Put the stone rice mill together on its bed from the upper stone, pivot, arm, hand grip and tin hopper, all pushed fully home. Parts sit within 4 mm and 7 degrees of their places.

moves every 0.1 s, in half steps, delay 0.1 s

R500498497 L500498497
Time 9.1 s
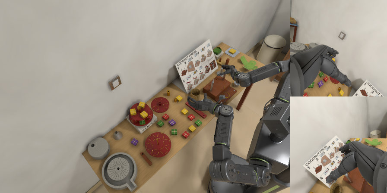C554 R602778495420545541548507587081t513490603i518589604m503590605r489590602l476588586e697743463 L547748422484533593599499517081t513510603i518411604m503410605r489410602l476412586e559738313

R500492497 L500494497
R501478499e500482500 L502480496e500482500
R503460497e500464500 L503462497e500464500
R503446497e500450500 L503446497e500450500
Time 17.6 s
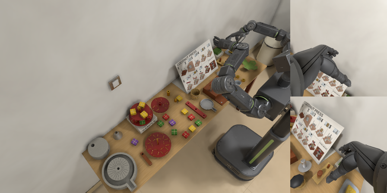C554 R650808593483594470413500549081t513490603i518589604m503590605r489590602l476588586e738776553 L603734528515533593599499485081t513510603i518411604m503410605r489410602l476412586e580724421

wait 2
Rr500499500
Ri501500500r500485501l500495502
Ri502500500m501500500r500459492l502472506
Rm502500500r502448467l506450491
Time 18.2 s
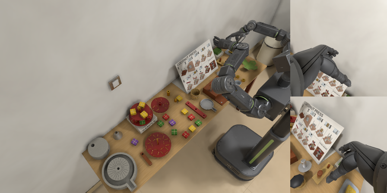C554 R650808593483594470413500549081t513490603i519589604m504590605r489570602l477578590e738776553 L603734528515533593599499485081t513510603i518411604m503410605r489410602l476412586e580724421

Rr502463458l506453467
Rr502486467l502475462
Rl501495476
Rr500499494l501501491
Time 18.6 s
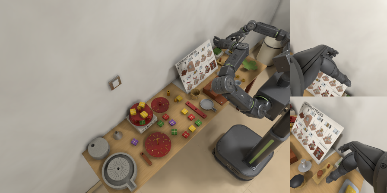C554 R650808593483594470413500549081t513489603i520589604m505590605r492533560l482532554e738776553 L603734528515533593599499485081t513510603i518411604m503410605r489410602l476412586e580724421

Rt500502501i500495501m500498500r500500496l500501496
R497504498500498500500t500507501i500489501m500492500
R491516500t500511501i500486501m500488500
R485534503500496500500t500513501i500488500m500488500
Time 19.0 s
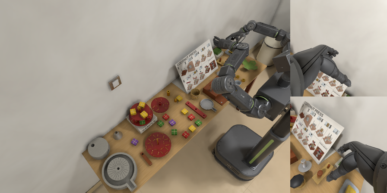C554 R649809593484594470412500548071t513496604i520578606m505582605r492533556l482533550e737776553 L603734528515533593599499485081t513510603i518411604m503410605r489410602l476412586e580724421

R476552505503496499500t500512500i500490500m500488500
R467570509503494499500t500511500i500496500m500490500
R462586511503492499500t500505500i500496500m500495500
R462596511503492499500i500499500m500499500
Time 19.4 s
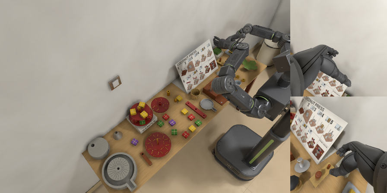C554 R644821596485594470411500545048t513509605i520569606m505569605r492533556l482533550e731781555 L603734528514533593599499485081t513510603i518411604m503410605r489410602l476412586e580724421

R465598510503494499500t500511499i500493499m500495499r500501498l501500499e448538508
R471592507503494499500t500501500i500499500m500499500r500501500l501500500e455536502
R479578504t500511498i500494499m500493499r500500499l500500499e460530503
R486558501503498499500t500496500i500503500m500501500r500500501l500500501
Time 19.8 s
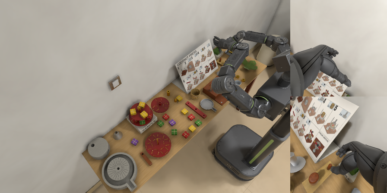C554 R638838598487595470409500541038t513515604i520565605m505566605r492534555l482533550e723787556 L603734529514533593599499485081t513510603i518411604m503410605r489410602l476412586e580724421

R490538501
R496520500503500499500
hold
hold
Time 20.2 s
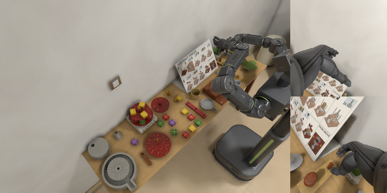C554 R637843598487595471409500541044t513511604i520568605m505568605r492534556l482533551e721789556 L603734528515533593599499485081t513510603i518411604m503410605r489410602l476412586e580724421

Rl500500499
hold
R500498496t500503500i500498500m500498500
R500502496t500505500i500495500m500496500
R498510495t500505500m500496500
R498522495t500504500i500495500m500496500
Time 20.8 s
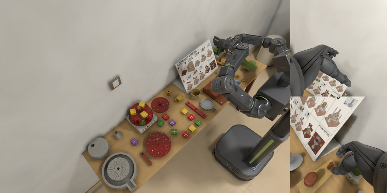C554 R637844598487595472409500541037t513515604i520564605m505564605r492534556l482533550e721790556 L603734528515533593599499485081t513510603i518411604m503410605r489410602l476412586e580724421

R498534492t500504500i500496500m500496500
R498542492t500504500i500496500m500496500
R498544492t500504500i500496500m500496500
R498536492t500504500i500496500m500496500
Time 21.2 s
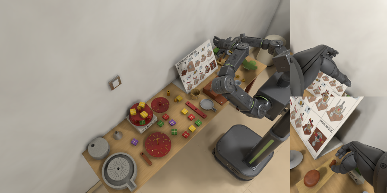C554 R637851597487595471409500541028t513519605i520559605m505559605r492534556l482533550e720793555 L603734528515533593599499485081t513510603i518411604m503410605r489410602l476412586e580724421

R498528492t500504500i500496500m500496500
R498514495t500504500i500496500m500496500
R500508496t500504500i500496500m500496500
R499502497t499504500i500496500m500496500
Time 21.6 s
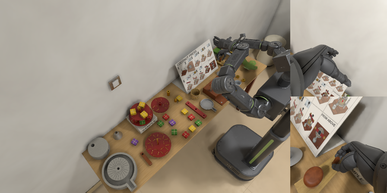C554 R636855596487595471409500541018t513524605i520554605m505554605r492534556l482533550e719795555 L603734528515533593599499485081t513510603i518411604m503410605r489410602l476412586e580724421

Rt499505500i500496500m500496500
Rt500505500i500496500m500496500
Rt500503500i500495500m500496500
R502492497t500503499i500499500m500499500
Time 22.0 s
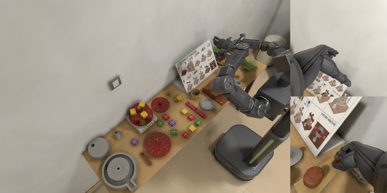C554 R636855596487595472409500541011t512527605i520550606m505551605r492534556l482533550e719795555 L603734528515533593599499485081t513510603i518411604m503410605r489410602l476412586e580724421

R502486497t501508498i500498499m500498499r500500499
R501476498t501513496i499496498m500497498r500500497l500500498
R499464497t501513496i499495498m500495498l501500498
R500444496t501513496i499493498m500493497
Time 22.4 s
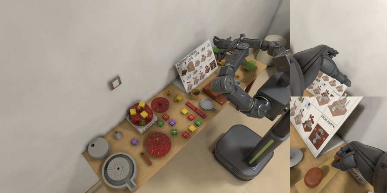C554 R636852596487595471409500541010t513529604i520550605m505551605r492534553l482533548e720794555 L603734528515533593599499485081t513510603i518411604m503410605r489410602l476412586e580724421

R499424493502502501500t501512496r500500498l501501498e514460508
R501404489500504500500r500500498
R501388487500506500500r500500498l500500498
R503378486500508500500
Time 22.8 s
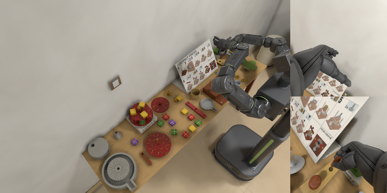C554 R636836595487595472410500543009t513529605i520550605m506551605r492534551l483534546e724786556 L603734528515533593599499485081t513510603i518411604m503410605r489410602l476412586e580724421

R503374483500508500500r500500498l500500498
R503378474500510500500
R504386461500514500500e523452497
R506404439500518500500r500501498l500501499e537454491
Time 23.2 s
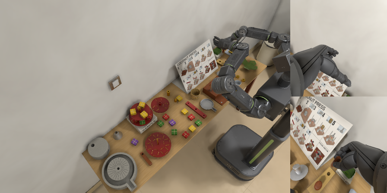C554 R637814591485595474413500549009t513529604i520550605m506551605r492534549l482534544e729777556 L603734529515533593599499485081t513510603i518411604m503410605r489410602l476412586e580724421

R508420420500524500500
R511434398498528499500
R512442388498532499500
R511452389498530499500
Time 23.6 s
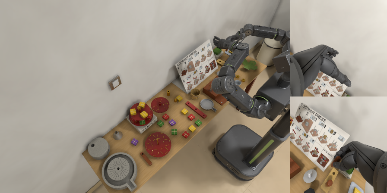C554 R638801575481595477422500563009t513529604i520550605m506551605r492535548l482535544e738771553 L603734528515533593599499485081t513510603i518411604m503410605r489410602l476412586e580725421

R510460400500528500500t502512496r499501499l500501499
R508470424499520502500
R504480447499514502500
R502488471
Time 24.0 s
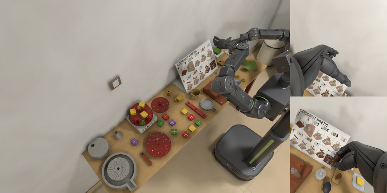C554 R640795561476595480432499574007t513530604i520549605m506550605r491536547l482536543e741769552 L603734528515533593599499485081t513510603i518411604m503410605r489410602l476412586e580725421

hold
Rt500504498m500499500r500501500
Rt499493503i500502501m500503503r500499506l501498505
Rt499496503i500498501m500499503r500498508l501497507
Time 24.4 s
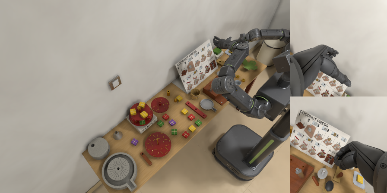C554 R640795560476595480433499574000t514537602i520546604m505546604r491535548l482535544e741768552 L603734528515533593599499485081t513510603i518411604m503410605r489410602l476412586e580725421

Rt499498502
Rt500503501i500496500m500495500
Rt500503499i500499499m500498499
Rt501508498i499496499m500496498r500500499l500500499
